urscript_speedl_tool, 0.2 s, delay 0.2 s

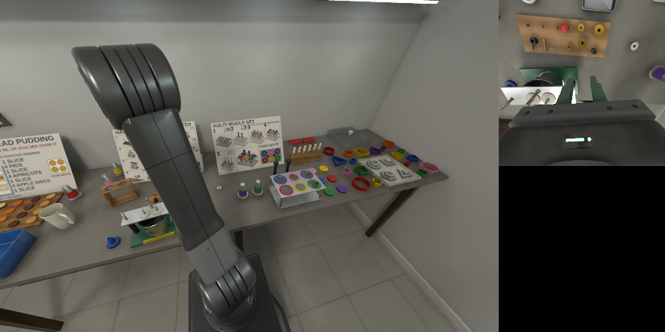R -306 515 513, -1 100 -1, 91 1 40, 32. Base. Camera 685, 0 65 76, 100 0 0

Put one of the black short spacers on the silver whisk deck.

speedl(in_tool([0.040, 0.056, 0.177, -0.01, 0.00, -0.05]), a=5)
rq_move(182)
set_base([0.000, 0.000, 0.00])
